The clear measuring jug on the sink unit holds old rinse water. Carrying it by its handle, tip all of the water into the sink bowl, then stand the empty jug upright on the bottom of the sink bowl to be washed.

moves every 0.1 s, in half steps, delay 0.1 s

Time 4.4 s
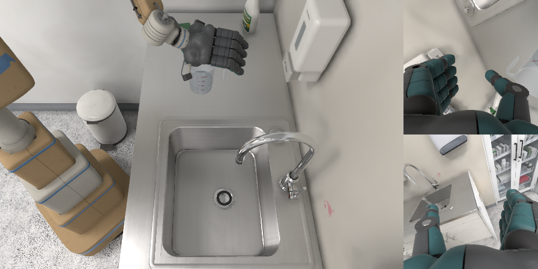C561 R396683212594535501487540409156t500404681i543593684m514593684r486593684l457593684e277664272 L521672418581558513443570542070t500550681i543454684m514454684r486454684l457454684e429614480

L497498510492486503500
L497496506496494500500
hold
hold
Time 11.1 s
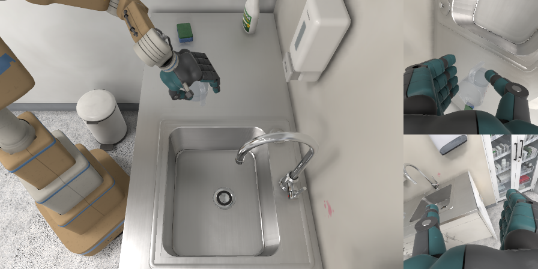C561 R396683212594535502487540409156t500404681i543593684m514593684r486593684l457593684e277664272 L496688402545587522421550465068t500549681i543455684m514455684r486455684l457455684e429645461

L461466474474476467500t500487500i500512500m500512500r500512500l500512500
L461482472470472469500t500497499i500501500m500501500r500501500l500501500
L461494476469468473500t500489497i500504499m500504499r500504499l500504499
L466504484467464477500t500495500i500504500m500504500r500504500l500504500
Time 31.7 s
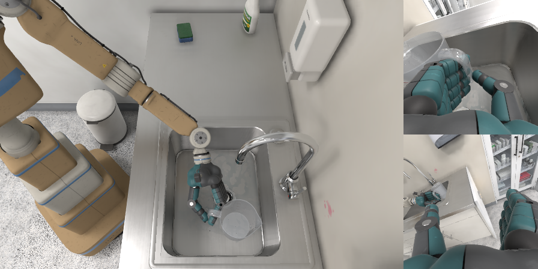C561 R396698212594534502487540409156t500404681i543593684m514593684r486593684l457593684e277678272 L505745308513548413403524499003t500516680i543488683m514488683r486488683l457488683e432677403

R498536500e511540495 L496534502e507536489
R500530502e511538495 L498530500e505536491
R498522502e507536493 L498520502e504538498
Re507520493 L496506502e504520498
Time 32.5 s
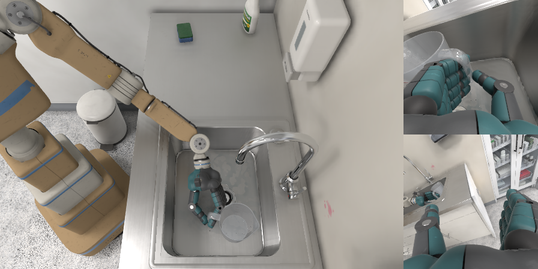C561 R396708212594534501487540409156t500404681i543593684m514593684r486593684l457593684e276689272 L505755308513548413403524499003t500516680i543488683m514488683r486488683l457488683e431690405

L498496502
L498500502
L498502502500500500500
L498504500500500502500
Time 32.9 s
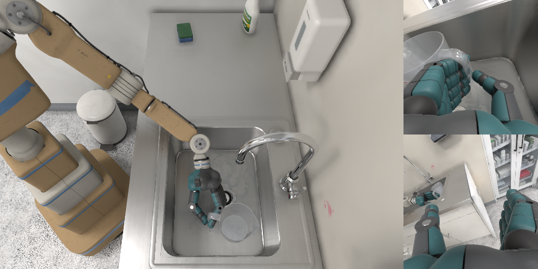C561 R396708212594534502487540409156t500404681i543593684m514593684r486593684l457593684e276689272 L505755308513548413403524499003t500516680i543488683m514488683r486488683l457488683e431689404

L498502500502500502500
L498502500
L498504502500500502500
L498504502500500502500
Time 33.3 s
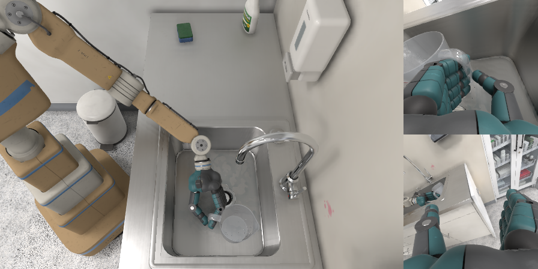C561 R396708212594534501487540409156t500404681i543593684m514593684r486593684l457593684e276689272 L506757307512549414402522499003t500516680i543488683m514488683r486488683l457488683e432688402

L498502502
L498502502502500502500
L498504502
L498504502
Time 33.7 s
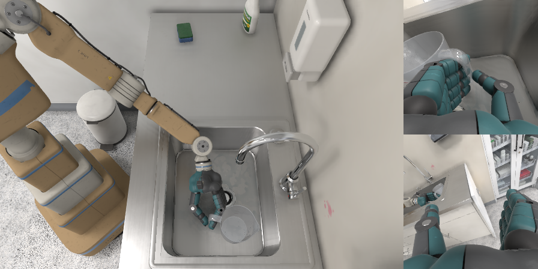C561 R396708212594534501487540409156t500404681i543593684m514593684r486593684l457593684e276689272 L506759308511550414402520499003t500516680i543488683m514488683r486488683l457488683e434687400

L496504502
L496504502
L496508502
L496492502
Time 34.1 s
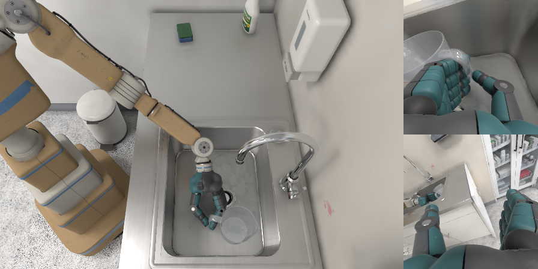C561 R396708212594534501487540409156t500404681i543593684m514593684r486593684l457593684e276689272 L506761307511550414402520499003t500516680i543488683m514488683r486488683l457488683e435685397

hold
hold
L496494502
hold
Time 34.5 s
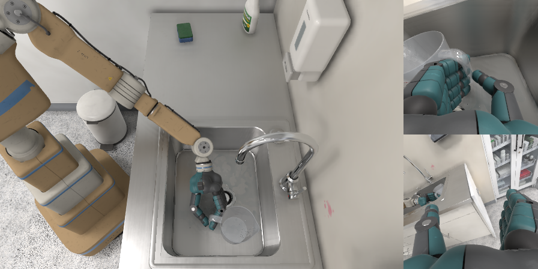C561 R396708212594534502487540409156t500404681i543593684m514593684r486593684l457593684e276689272 L506761307511550414402520499003t500516680i543488683m514488683r486488683l457488683e435686398

hold
Lt500489496i500507497m500508497r500508497l500506498
Lt500498500i500501500m500501500r500501500l500501500
Lt500501500i500499500m500499500r500499500l500499500
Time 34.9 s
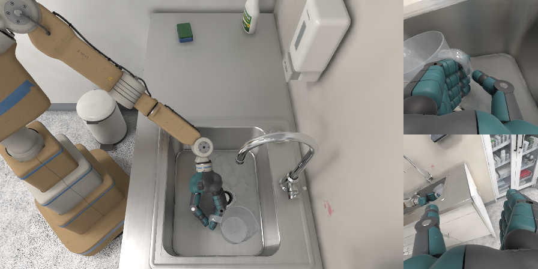C561 R396708212594534501487540409156t500404681i543593684m514593684r486593684l457593684e276689272 L506761307511550414402520499003t500516680i543488683m514488683r486488683l457488683e435686398

Lt500501500i500499500m500499500r500499500l500499500
Lt500502499i500498499m500498499r500498499l500498499
Lt500503499i500498499m500498499r500498499l500498499
L496494502500500502500t500508499i500492499m500491499r500492499l500492499
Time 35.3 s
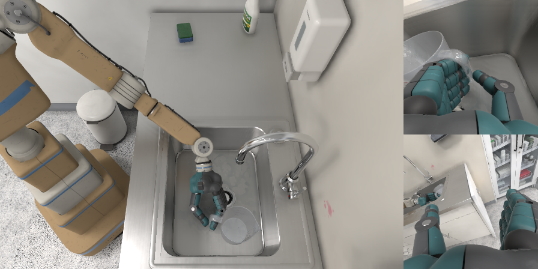C561 R396708212594534501487540409156t500404681i543593684m514593684r486593684l457593684e276689272 L506761307511550414402520499007t500518680i543485684m514485684r486485684l457485684e435686398

Lt500513500i500488499m500488499r500488499l500488500
Lt500510501i500486500m500487500r500486500
Li500488500m500493501r500493501
Li500492500m500498501r500498501
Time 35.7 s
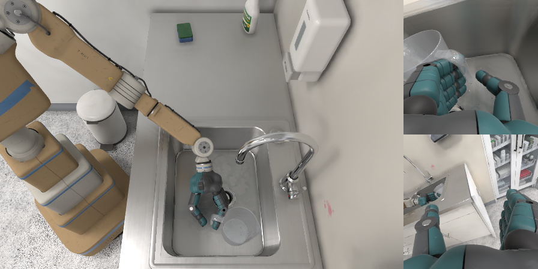C561 R396708212594534501487540409156t500404681i543593684m514593684r486593684l457593684e276689272 L506761307511550414402519499027t500527680i543474683m514474683r486474683l457474683e435685398

Li500496500
L494494503i500497500m500501500r500501500
hold
L494496503
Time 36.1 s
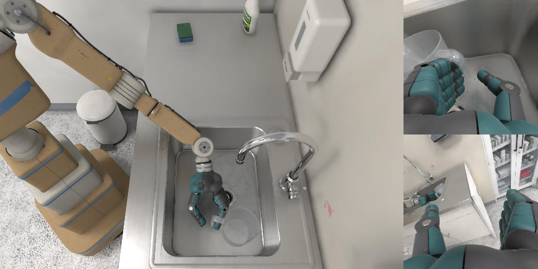C561 R396708212594534502487540409156t500404681i543593684m514593684r486593684l457593684e276689272 L506761307511550414402519499033t500530680i543471683m514471683r486471683l457471683e435686398

L492496505502500498500i500499500
L493496507i500501500
L491496511502500500500
L493496513504500500500i500501500
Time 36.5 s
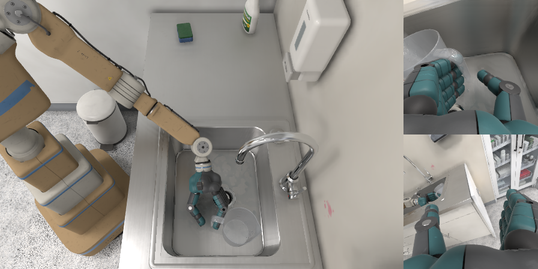C561 R396708212594534502487540409156t500404681i543593684m514593684r486593684l457593684e276689272 L505761308511551415402520499033t500530680i543472683m514472683r486472683l457472683e434687399

L494498515506500497500m500501500
L494496517506500497500
L496494521508500497500
L501492526510500497500
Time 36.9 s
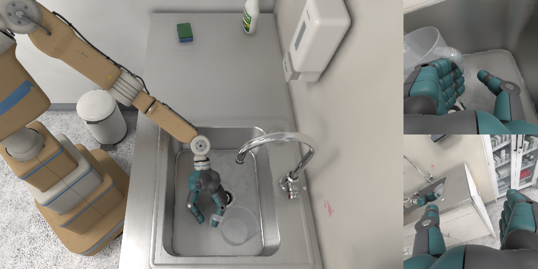C561 R396708212594534502487540409156t500404681i543593684m514593684r486593684l457593684e276689272 L505761311512554417402521500032t500530680i543472683m514472683r486472683l457472683e432689403

L505490532510500497500
L506486536510500499500
L506474536510500499500
L505460532508500497500
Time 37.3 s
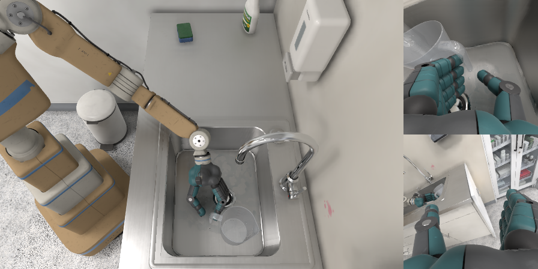C561 R396708212594534502487540409156t500404681i543593684m514593684r486593684l457593684e276689272 L506760317513561421403523502032t500530680i543472683m514472683r486472683l457472683e431690409

L502438522
L500420516
L497406512
L495402511t500505500i500496500m500496500r500496500l500496500
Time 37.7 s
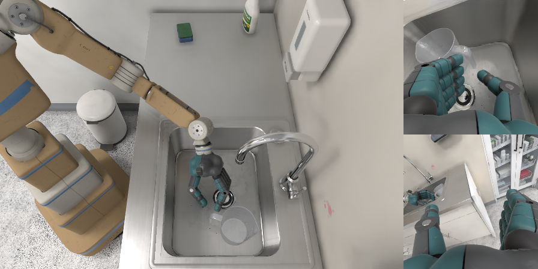C561 R396708212594534502487540409156t500404681i543593684m514593684r486593684l457593684e276689272 L507748323514563424403524502032t500530680i543472683m514472683r486472683l457472683e430690419

L494402515t500511500i500490500m500490500r500490500l500490500
L492404519t500516500i500485500m500485500r500485500l500485500
L488406523t500514500
L486410524i500492500m500492500r500492500l500492500
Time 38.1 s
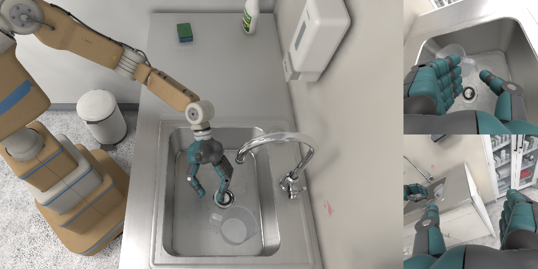C561 R396708212594534502487540409156t500404681i543593684m514593684r486593684l457593684e276689272 L506727326514564424403524502048t500537681i543464684m514464684r486464684l457464684e433685429

L488424523
L490440519
L493458513
L495474507
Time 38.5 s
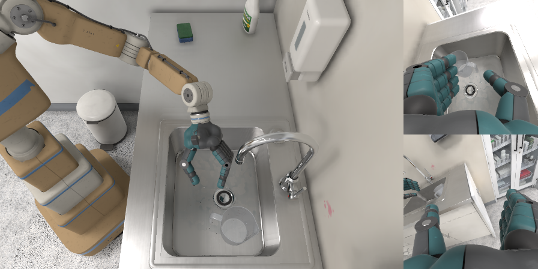C561 R396708212594534502487540409156t500404681i543593684m514593684r486593684l457593684e276689272 L504711331514564424403524502064t500546680i543456683m514456683r486456683l457456683e436679439

L496486502500502500500
hold
hold
hold
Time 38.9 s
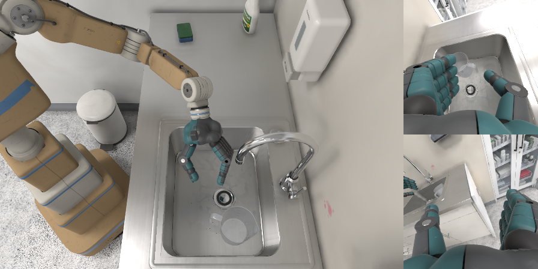C561 R396708212594535502487540409156t500404681i543593684m514593684r486593684l457593684e277689272 L504708332513564424403524503065t500547680i543456683m514456683r486456683l457456683e437677441

hold
hold
L498496502
hold
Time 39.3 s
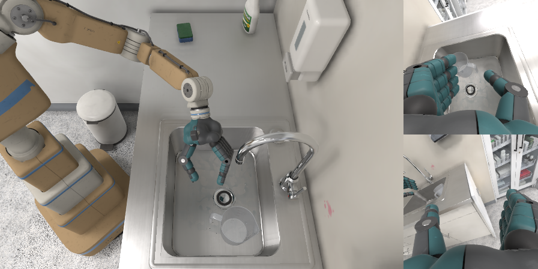C561 R396708212594535501487540409156t500404681i543593684m514593684r486593684l457593684e276689272 L504708332513563424403524503065t500547680i543456683m514456683r486456683l457456683e437677441

L498496502
hold
hold
hold
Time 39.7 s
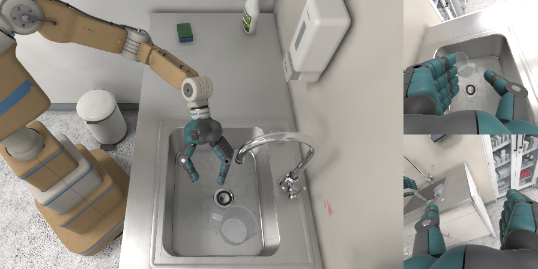C561 R396708212594535501487540409156t500404681i543593684m514593684r486593684l457593684e276689272 L504708332513563424403524503065t500547680i543456683m514456683r486456683l457456683e437677441

hold
hold
hold
hold
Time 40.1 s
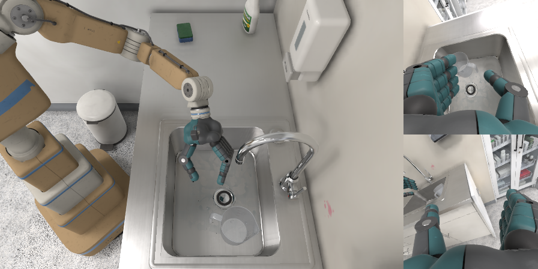C561 R396708212594535501487540409156t500404681i543593684m514593684r486593684l457593684e276689272 L504708332513564424403524503065t500547680i543456683m514456683r486456683l457456683e437677441

hold
hold
hold
hold
